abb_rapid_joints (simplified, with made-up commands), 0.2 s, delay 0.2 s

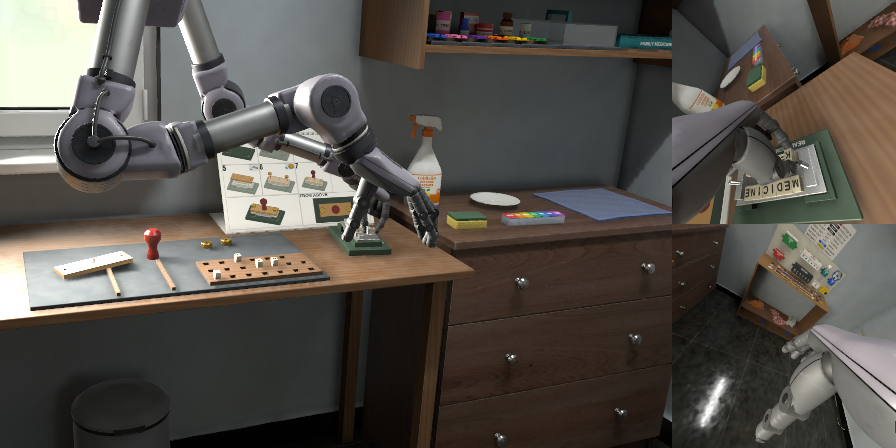R joints -19 28 129 16 -71 18, 384 -348 1072, 0 0 -100, 100 0 0, 96, tips 15 -12 123, 26 105 124, 5 106 125, -16 106 122, -40 102 103. L joints 13 8 58 -8 -41 27, 519 384 854, -7 -1 -100, -92 -38 6, 5, tips 15 -33 125, 22 -60 125, 5 -45 63, -12 -43 55, -28 -40 51. Torso joints 668. Base. Camera 127 -1410 1413, 16 94 -29, 99 -15 6
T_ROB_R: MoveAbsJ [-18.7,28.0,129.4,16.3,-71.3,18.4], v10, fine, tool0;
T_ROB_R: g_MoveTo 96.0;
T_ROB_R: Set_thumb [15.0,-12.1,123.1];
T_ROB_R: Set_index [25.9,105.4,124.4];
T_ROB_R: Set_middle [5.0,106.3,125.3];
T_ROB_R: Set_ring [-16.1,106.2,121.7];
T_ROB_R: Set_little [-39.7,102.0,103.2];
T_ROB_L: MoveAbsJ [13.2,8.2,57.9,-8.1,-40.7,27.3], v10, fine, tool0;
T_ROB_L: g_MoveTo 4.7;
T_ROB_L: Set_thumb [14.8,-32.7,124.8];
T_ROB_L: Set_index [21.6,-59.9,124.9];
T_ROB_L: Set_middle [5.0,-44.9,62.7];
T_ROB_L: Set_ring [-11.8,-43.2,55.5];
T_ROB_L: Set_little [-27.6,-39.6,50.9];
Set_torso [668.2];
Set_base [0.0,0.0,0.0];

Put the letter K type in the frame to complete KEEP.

T_ROB_R: MoveAbsJ [-18.6,27.9,129.5,16.2,-71.3,18.3], v10, fine, tool0;
T_ROB_R: Set_thumb [15.0,-12.0,123.1];
T_ROB_L: MoveAbsJ [11.0,8.2,58.7,-10.0,-36.0,29.8], v50, fine, tool0;
T_ROB_L: g_MoveTo 0.0;
T_ROB_L: Set_thumb [17.4,-45.5,121.0];
T_ROB_L: Set_index [20.8,-50.8,121.6];
T_ROB_L: Set_ring [-11.6,-43.3,55.5];
T_ROB_L: Set_little [-27.4,-39.6,50.8];
Set_base [0.1,0.0,0.0];
